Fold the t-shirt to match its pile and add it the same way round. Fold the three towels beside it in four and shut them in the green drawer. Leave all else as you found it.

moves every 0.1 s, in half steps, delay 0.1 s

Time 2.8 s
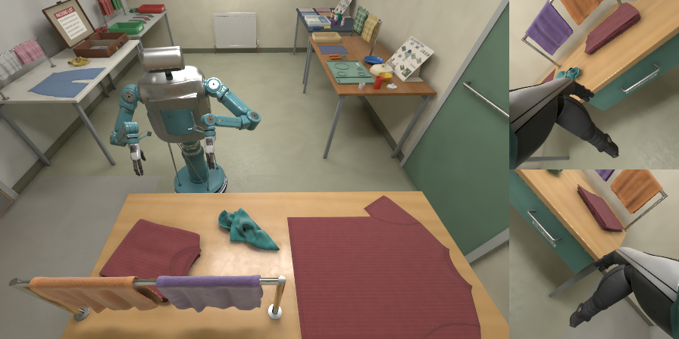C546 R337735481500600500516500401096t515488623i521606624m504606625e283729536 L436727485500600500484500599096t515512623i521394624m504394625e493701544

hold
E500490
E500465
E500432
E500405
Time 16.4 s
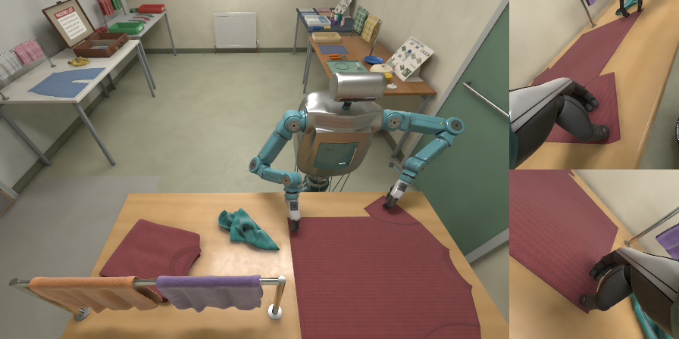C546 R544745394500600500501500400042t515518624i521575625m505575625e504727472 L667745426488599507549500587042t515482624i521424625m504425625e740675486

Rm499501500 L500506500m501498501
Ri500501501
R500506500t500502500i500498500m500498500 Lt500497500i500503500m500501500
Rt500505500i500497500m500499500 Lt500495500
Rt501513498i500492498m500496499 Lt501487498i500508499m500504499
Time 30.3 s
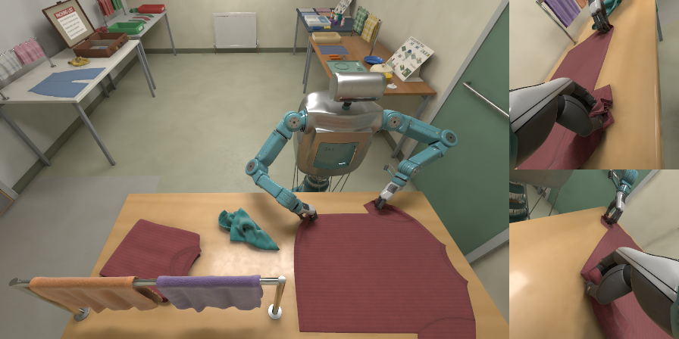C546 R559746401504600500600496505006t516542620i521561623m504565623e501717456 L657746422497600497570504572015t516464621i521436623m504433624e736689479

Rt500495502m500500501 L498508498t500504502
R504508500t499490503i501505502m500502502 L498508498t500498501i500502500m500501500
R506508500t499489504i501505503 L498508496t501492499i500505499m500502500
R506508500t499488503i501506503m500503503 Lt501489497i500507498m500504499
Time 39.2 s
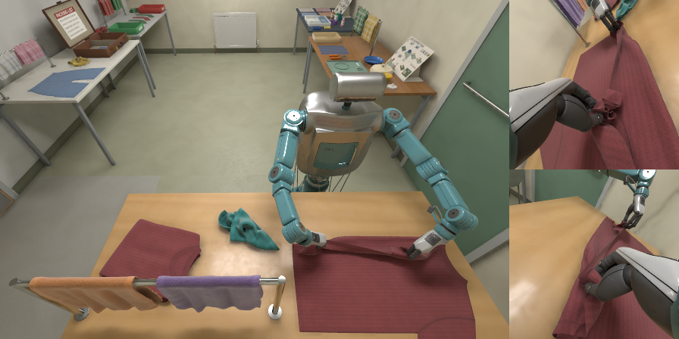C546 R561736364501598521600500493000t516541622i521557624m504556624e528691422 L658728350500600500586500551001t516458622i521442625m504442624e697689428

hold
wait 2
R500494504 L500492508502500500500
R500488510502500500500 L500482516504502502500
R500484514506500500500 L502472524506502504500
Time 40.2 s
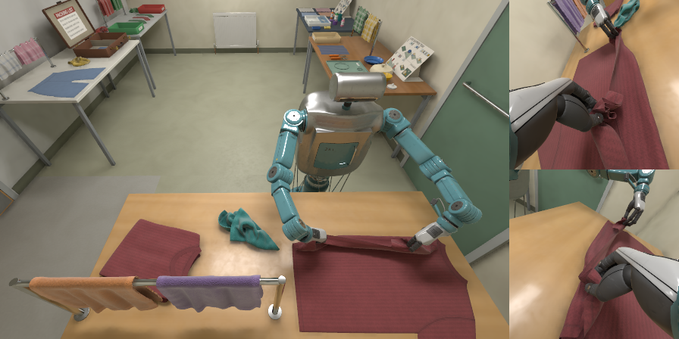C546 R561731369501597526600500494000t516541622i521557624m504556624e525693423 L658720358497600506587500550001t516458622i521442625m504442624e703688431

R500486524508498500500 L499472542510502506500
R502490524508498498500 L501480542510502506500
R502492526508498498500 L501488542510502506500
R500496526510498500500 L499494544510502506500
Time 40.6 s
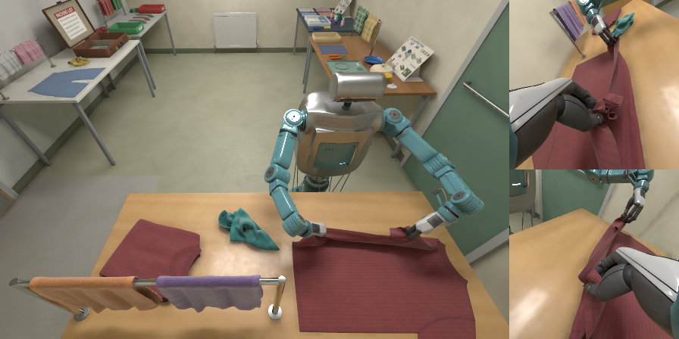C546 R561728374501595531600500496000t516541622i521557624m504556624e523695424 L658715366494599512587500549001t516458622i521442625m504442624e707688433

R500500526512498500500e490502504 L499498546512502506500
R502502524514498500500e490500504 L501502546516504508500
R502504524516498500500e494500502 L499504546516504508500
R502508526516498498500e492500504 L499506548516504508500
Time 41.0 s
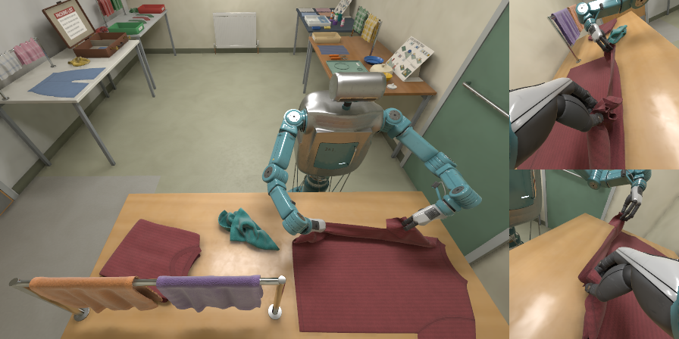C546 R561728380501592539600500497000t516541622i521557624m504556624e521696426 L657715377489597521588500547001t516458622i521442625m504442624e711690437

R502508526514496498500e490500504 L499506550516502508500
R502508526514496500500e490500504 L499510550516502508500
R502510526516498500500e490500504 L499512550518504508500
R502510524516498500500e492500504 L501510548516504508500
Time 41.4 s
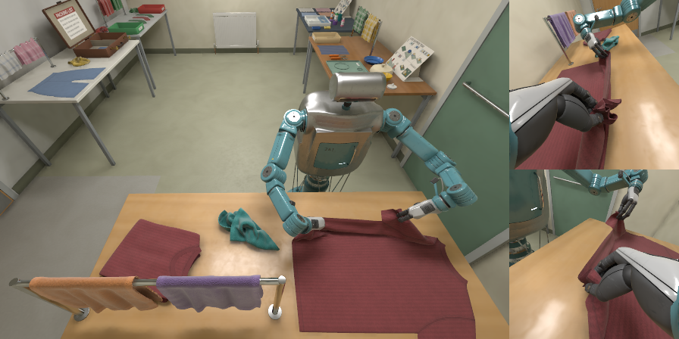C546 R562730386500587550600500500000t516541622i521557624m504556624e519696427 L657717389483593533589500545001t516458622i521442625m504442624e716693444

R502510524514498500500e496502504 L499512546516502508500
R502512524512498500500e494506506 L499516544516502508500
R500516524510498498500e490508510 L497520544514504506500
R500520522508500500500 L497528542514504506500
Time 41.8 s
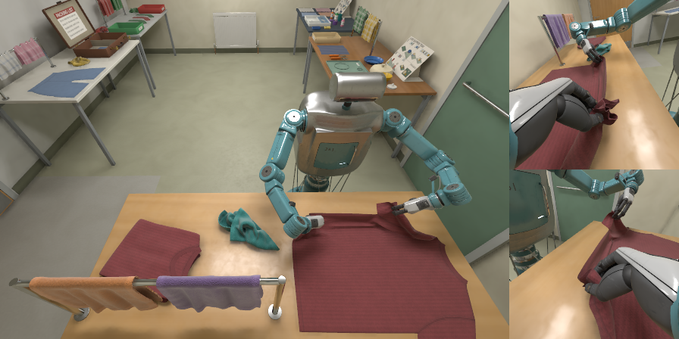C546 R562732391499582558600500501000t516541622i521557624m504556624e518697427 L657719398479588543590500543001t516458622i521442625m504442624e719695448

R500522520508500500500 L497532540512504506500
R502522520508500500500 L499534540512504506500
R500520522508500500500 L499534540514504504500
R500518524508500500500 L499530542514504504500
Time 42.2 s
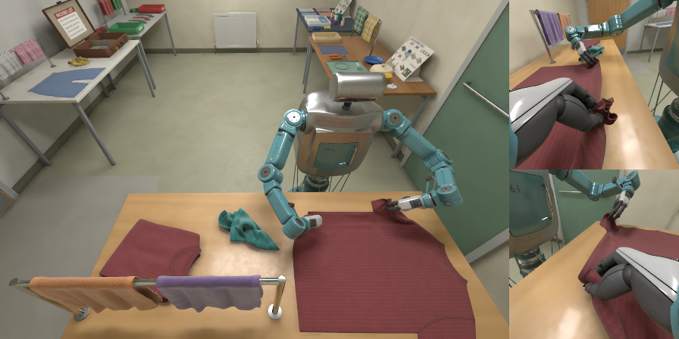C546 R562736396499578562600500501000t516541622i521557624m504555624e516700430 L656725408477582552591500541001t516458622i521442625m504442624e721699453

R500514526508500500500 L497524542512504506500
R500508528 L499516542508502504500
R499504532502500500500 L499510544504502502500
R499502536 L497506548
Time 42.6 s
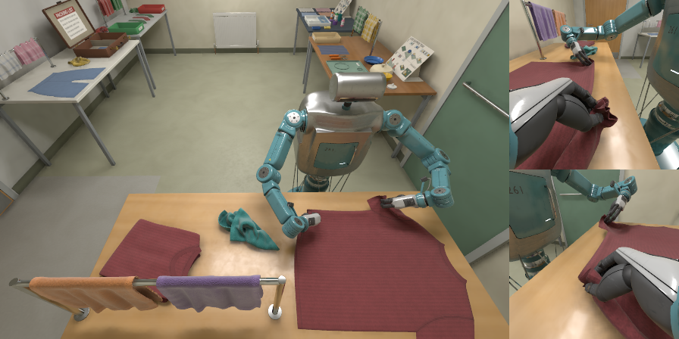C546 R562739403499575566600500501000t516541622i521557624m504555624e513704434 L656730418475577559592500539001t516458622i521442625m504442624e724701460

R499500538 L497504548502502500500e524488530
R499500540 L499504548
R499502542 L499504548502502502500
R499502546 L499504548
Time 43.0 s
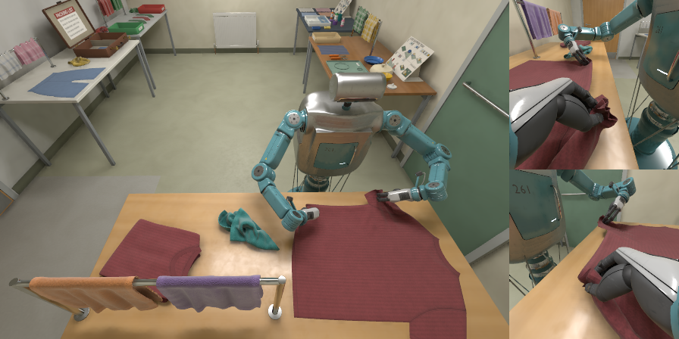C546 R562739411499575566600500501000t516541622i521557624m504555624e506707440 L655732429476576560593500538001t516458622i521442625m504442624e729699467

R499500548 L499504548502502500500
R499500550 L499504550
R501500552 L499502550502500500500
R499500554 L501502550
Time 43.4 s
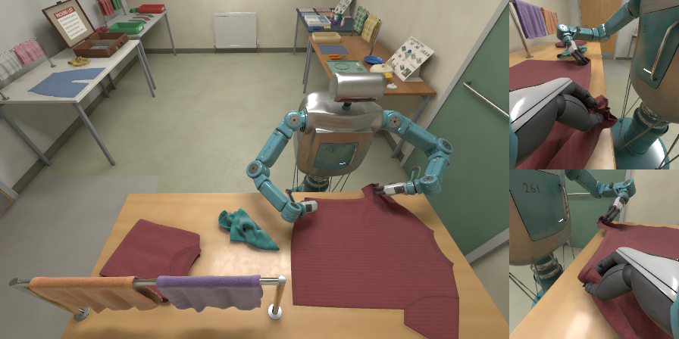C546 R562739420499575566600500501000t516541622i521557624m504555624e502709446 L655732438476576561593500537001t516458622i521442625m504442624e732696473

R499500556e467496535 L501502552502502502500
R499502558 L499502554
R499502560 L499500552502502500500
R499500558 L501500548
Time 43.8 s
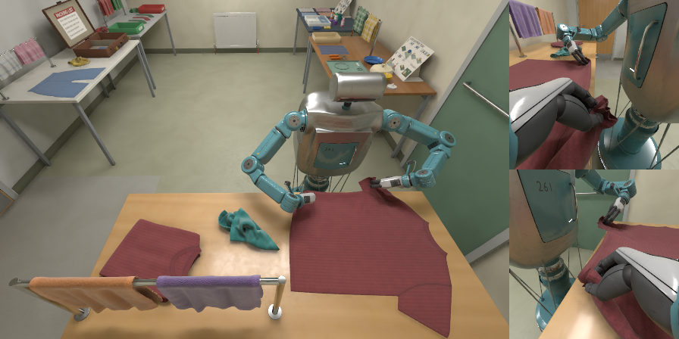C546 R561740434499575566600500501000t516541622i521557624m504555624e493709456 L655733451476575562593500536001t516458622i521442625m504442624e737688481

R499500552 L501500544
R499500542 L499500534t501487495
R499500532 L500500524502502502500
R500500516 L500500514
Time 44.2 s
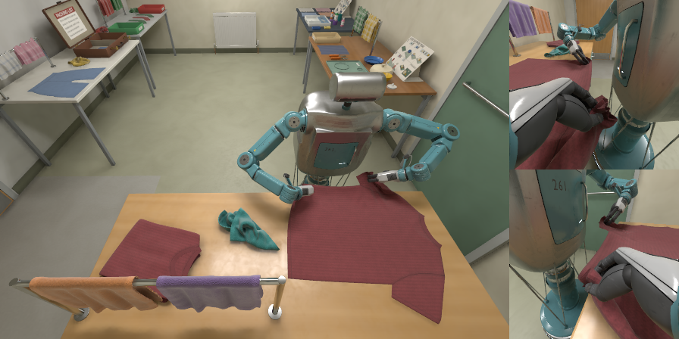C546 R561740444499575566600500501000t516541622i521557624m504555624e490708461 L655733459477575562593500536001t516458622i521442625m504442624e739682484

L502500506500500500500m500503499
R500500500
hold
Li499510496
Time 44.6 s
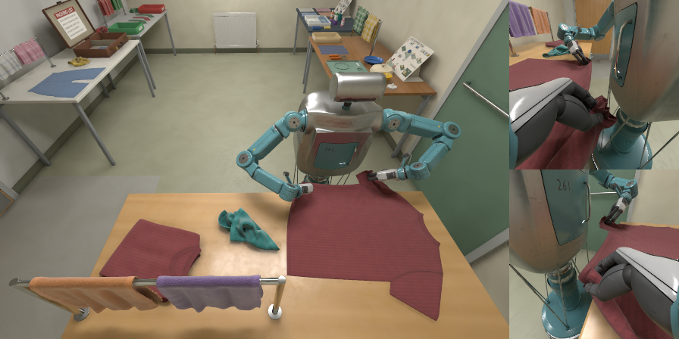C546 R561740446499575567600500501000t516541622i521557624m504555624e489708462 L655733461476574563594500535001t516458623i521442625m504442624e739681485

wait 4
R498496498502500500500 L498494494
R498492494504502500500 L498488486502500500500
R498490490506502500500 L500482480
R498488488508502498500 L500476474504500502500
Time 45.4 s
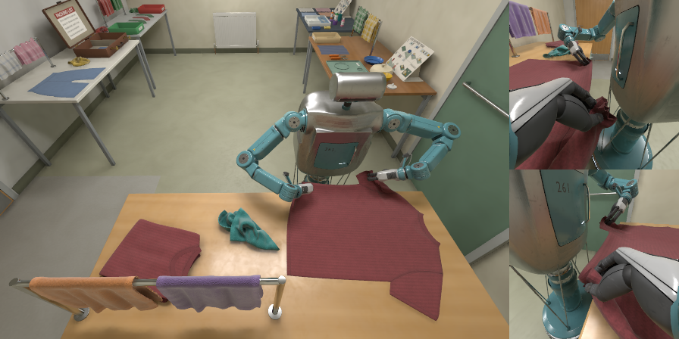C546 R561739445499574568600500501000t516541622i521557624m504555624e489708462 L655731459476574563594500535001t516458623i520442625m504442624e739682484

R498486486510502498500 L498474470504500502500
R498486482510502500500 L499474466504500502500
R498488482510502500500 L501474462504500502500
R498490482508502500500 L501476462504500502500
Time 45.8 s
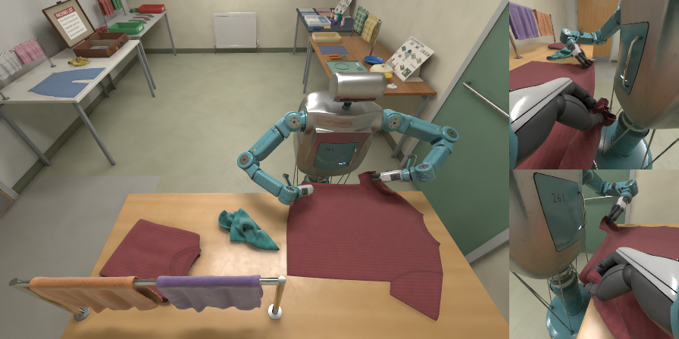C546 R561735442501568573600500499000t516541622i521557624m504555624e491708458 L655725452475572565594500535001t516458623i520442625m504442624e737688480

R498492482508502500500 L499478462504500500500
R498492480508502500500 L499480460504500500500
R498494480508502500500 L499482458
R500494480508502500500 L501482458502500502500
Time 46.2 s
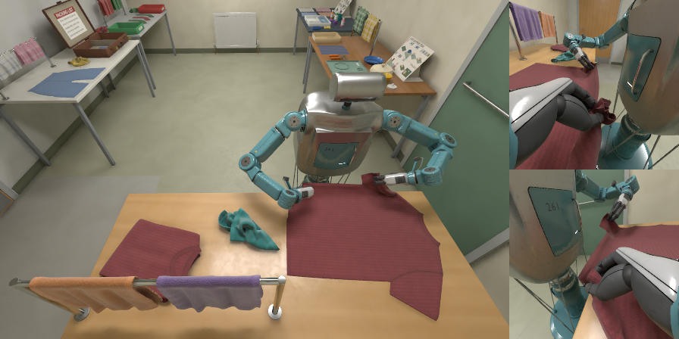C546 R560734439502564577600500497000t516541622i521557624m504555624e492708456 L655721444475570567594500535001t516458623i520442625m504442624e734692475

R498494480508502500500 L501482458502500502500
R498494478506502500500 L499484456
R498496478506502500500 L499488456502500500500
R498498478508502500500 L501490456504498500500
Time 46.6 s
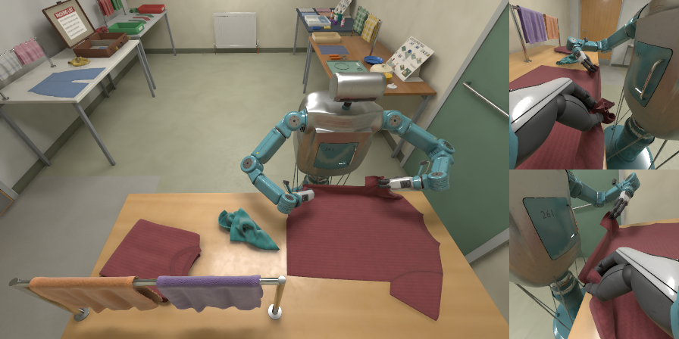C546 R560732434504560580600500496000t516541622i521557624m504555624e495708453 L655717435474569568594500535001t516458623i520442625m504442624e730696467

R498500478508502500500 L501494458
R498500480508500500500 L499500458502500502500
R498502480506500500500 L499504456504500502500
R500504478506500498500 L499508456504500502500e477504464
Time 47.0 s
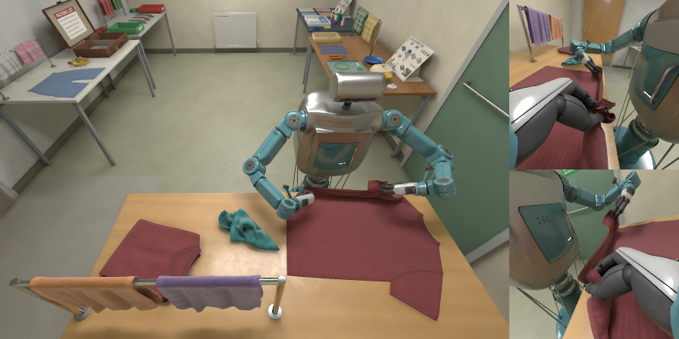C546 R560732429504554584600500495000t516541622i521557624m504555624e499709449 L655716425473566570593500536001t516458623i520442625m504442624e724699458

R498506478508500498500 L499512456
R498508478508500500500 L499514456502500500500
R498510478508500500500e516494480 L499516456504500500500
R498510480508500500500e514490478 L499520456504500502500
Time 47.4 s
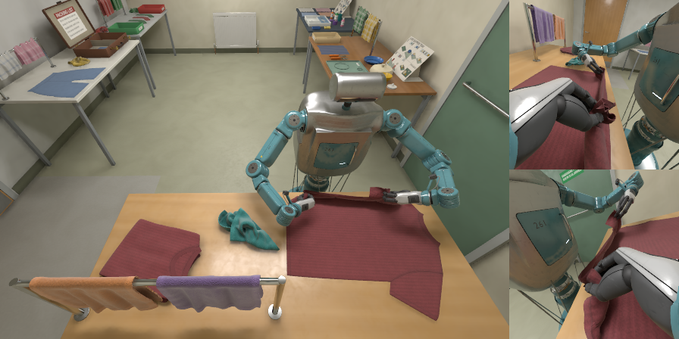C546 R560733425505550587600500494000t516541622i521557624m504555624e502709446 L655718416473564571593500536001t516458623i520442625m504442624e720700452

R498508480508500500500e514492480 L499522458504500502500
R498510482506500500500e516494480 L499522462
R498510484506500500500e514492482 L499522464502500500500
R498510486506500500500e512492484 L499524466
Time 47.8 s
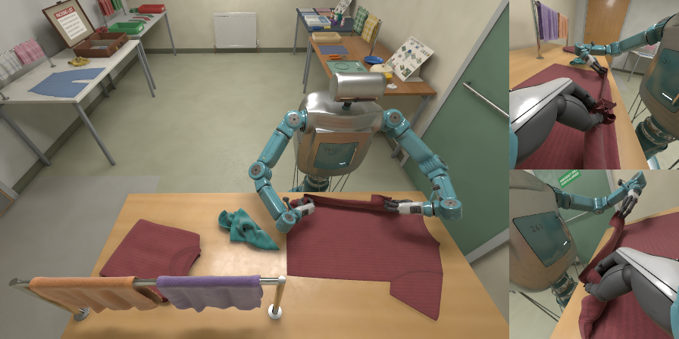C546 R559735420505544590600500495000t516541622i521557624m504555624e506707441 L654723406472562574593500536001t516458623i520442625m504442624e711701444

R498512486504500500500e514494484 L497526468502500500500
R498512486504500500500e514494486 L499530468
R496514488504500500500 L498534470502500502500
R498514488504500500500 L498536472
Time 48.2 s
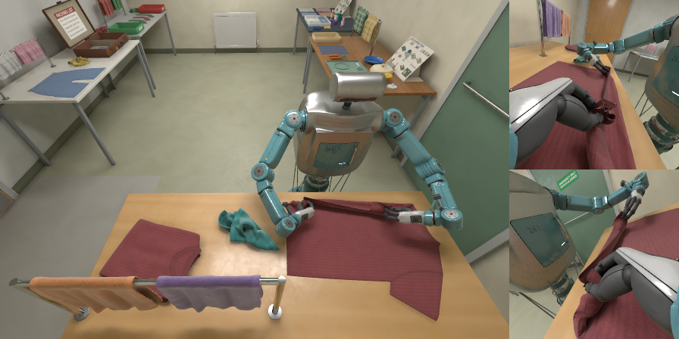C546 R559737417505541591600500494000t516541622i521557624m504555624e509706438 L654729399472560575593500536001t516458623i520442625m504442624e704701438

R498514490504500500500 L498534474
R498512492 L498532480500500500500
R498510494502500500500 L500528484
R498508496502500500500 L500520488
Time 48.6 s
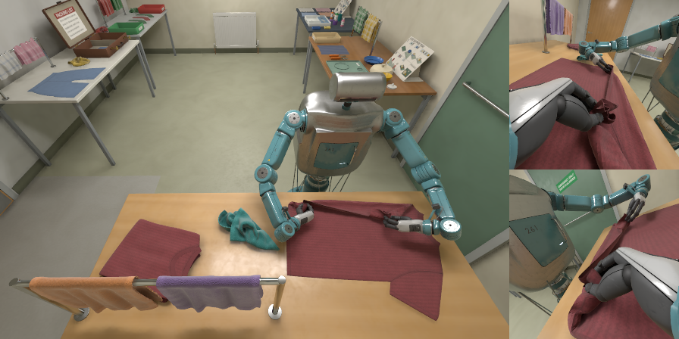C546 R558740415505538592600500494000t516541622i521557624m504555624e513707436 L654736394471559575593500536001t516458623i520442625m504442624e697701433

R500506498 L500512494
hold
hold
hold
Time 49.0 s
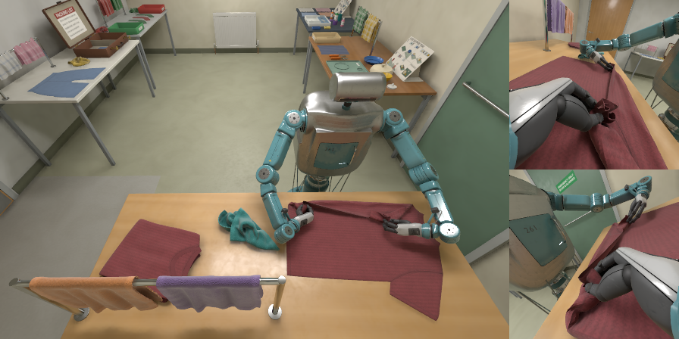C546 R558741415505538593600500494000t516541622i521557624m504555624e514707435 L654738393471559575593500536001t516458623i520442625m504442624e695701433

hold
Rt501512496 L500500500502500500500
R498500500t501511496 Li500510497
R496500500t501507498i500493498m500499499 L502502500t500492497i500507498m500502500
R496502500502500500500t500498500i500499500m500503500 L504502500t499502500i500501500m500498501
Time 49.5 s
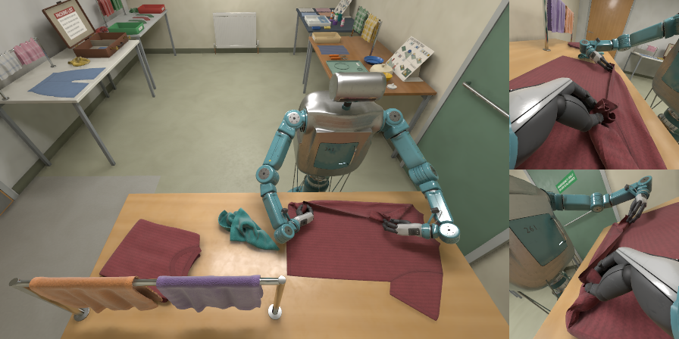C546 R558741415505538593600500494000t516541623i521557625m504556624e514707435 L654738393471559576593500536001t516458623i521442625m504442624e695701432

R496502502t499490502i500505501m500507501 L504502500t499510501i500496500m500495501
R494502502t499492502i500504501m500504501 L504502500t499509502i500496501m500497501
R494500500t499487501i500510500m500508501 L504502498t499513502i500491501m500493501
R494500498t500496500i500503500m500502500e496492496 L506502498t500505501i500496500m500497500
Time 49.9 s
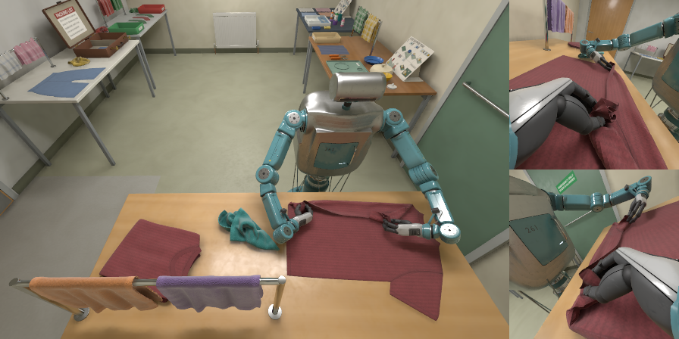C546 R557741415505537593600500494015t515532625i521562626m504562625e513707435 L655739393471559576593500536015t515468624i521438626m504438625e695700432

R494500498t500493500i500506500m500506500 L506502498t500508500i500493500m500493500
R494502500t500499500i500501500m500502500 L506502498t500501500i501500500m500499500
R494502500t500493500i500506500m500507500 L506500498t500506500i500495500m500495500
R492500500t500498500i500501500m500502500 L506500498t500501500i500499500m500499500
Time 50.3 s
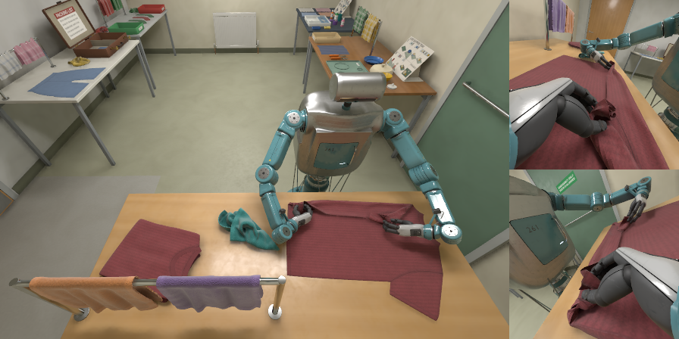C546 R555741415505537593600500494025t515527624i521567625m504567625e513706435 L656739393471559576593500536026t515473625i521433626m504433625e695700432

R492498498498500500500t500493500i500506500m500506500 L506500498t500507500i500493500m500493500
R492500498496500500500t500498500i500502500m500501500 L508500498498500498500t500501500i500499500m500499500
R490500496494500500500t500493500i500507500m500507500 L510500494496500498500t500506500i500494500m500494500
R490498496494500500500t500498500i500502500m500502500 L512498492496500498500t500501500i500499500m500499500
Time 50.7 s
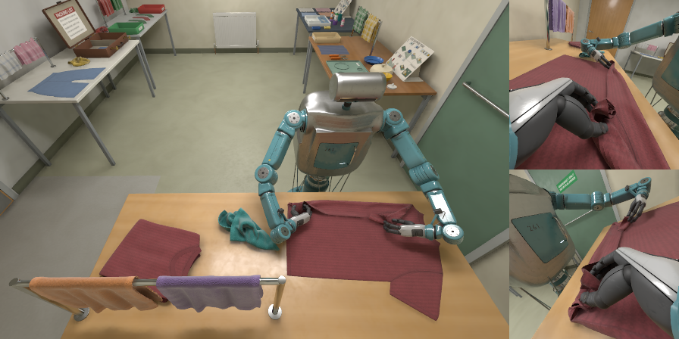C546 R554741415505539592600500494034t515523624i521571625m504571625e512705435 L658739392472560575593500536034t515477625i521429626m504429625e695699431

R488498494494500500500t501493500i500506500m500507500 L512498490496500498500t500507500i500493500m500493500
R488500494494500500500t501498500i500501500m500501500 L512498490496500498500t501502500i500499500m500499500
R490500492494500502500t500493500i500506500m500506500 L510498488t501507500i500494500m500494500
R490498492494500502500t500498500i500502500m500501500 L508496486496500498500t500501500i500499500m500499500
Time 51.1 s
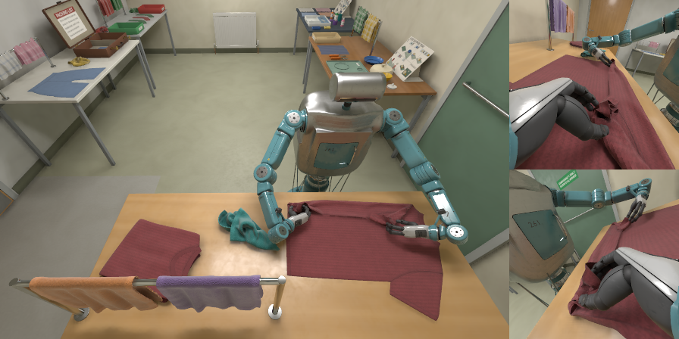C546 R551741413505543590600500494044t515517624i521576625m504577625e511704435 L660739390472562573593500536044t515482625i521424626m504424626e693696429

R490498490492500500500t500493500i500507500m500506500 L506496486494500498500t500506500i500494500m500494500
R492496490490500500500t500498500i500501500m500501500 L506496486494500498500t500501500i500499500m500499500
R494494488484502502500t500493500i500506500m500507500 L504494486488500496500t500507500i500494500m500494500
R494492486478504504500t500498500i500501500m500502500 L502490484482498492500t500502500i500499500m500499500
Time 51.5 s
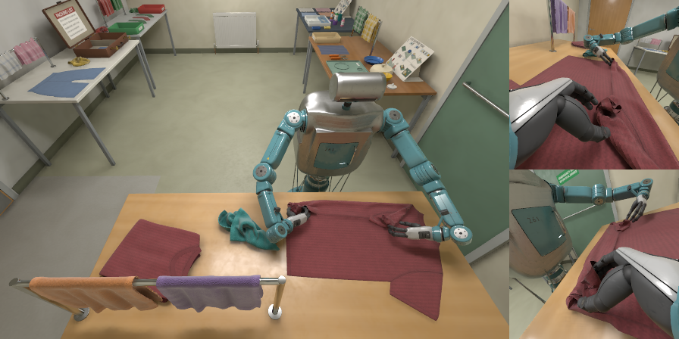C546 R549741410505551586600500494054t515512624i521581626m504581626e509702435 L662738386473567570593500536052t515487625i521420626m504419626e692694428

R494488484474504504500t500493500i500507500m500507500 L504488484480496492500t500507500i500493500m500494500
R496484480472504502500t500498500i500502500m500502500 L502486484480496492500t500502500i500498500m500498500
R496480474472504502500t500493500i500507500m500507500 L500484482480496492500t500507500i500493500m500493500
R496478472474504504500t500498500i500502500m500502500 L502480480480496492500t500503500i500498500m500497500
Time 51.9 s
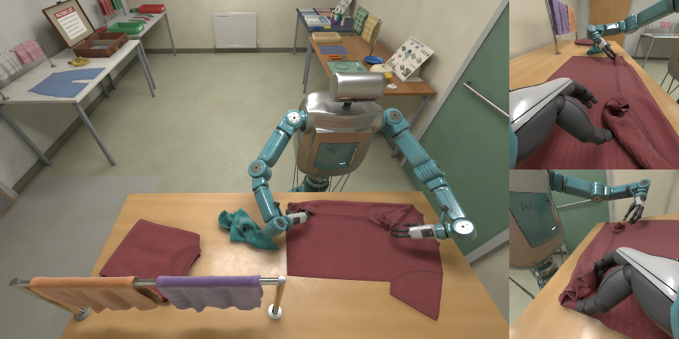C546 R549739406507565576600500491064t515507624i521586626m504586626e504700437 L662736383476577560592499538061t515491625i521415626m504415626e698695430

R498476470474504504500t500493500i500507500m500507500 L502478480480496492500t500508500i500493500m500492500
R501476466474506502500t500497500i500503500m500503500 L502478478480496492500t500503500i500497500m500497500
R501472462474506502500t500495500i500504500m500504500 L502476476480496492500t500505500i500494500m500495500
R501472462474504504500i500502500m500502500e490474494 L500476476480496492500
